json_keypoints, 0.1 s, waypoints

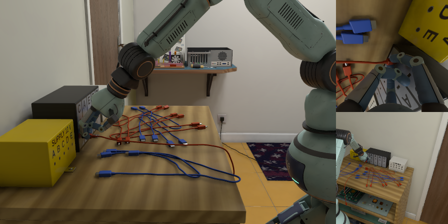R 648 95 863, 57 -6 -82, 81 -14 58, 19, tips 0 28 102, 10 -3 140, -13 3 143. Base. Camera 405 944 1160, 2 -96 -26, -100 -2 -1
{"arm": {"points": [579.3, 101.9, 961.3, 632.7, 97.7, 852.1, 663.7, 92.3, 874.3], "thumb": [0.0, 28.5, 102.3], "index": [10.2, -2.6, 140.4], "middle": [-12.6, 2.6, 143.2]}, "base": [0.0, 0.0, 0.000]}

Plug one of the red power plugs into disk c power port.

{"arm": {"points": [582.0, 101.6, 962.1, 636.5, 97.2, 853.8, 664.5, 92.4, 873.7], "thumb": [0.0, 28.6, 102.2], "index": [-10.2, 2.5, 130.5], "middle": [7.9, 0.2, 132.7]}, "base": [-0.2, -0.5, 0.000]}
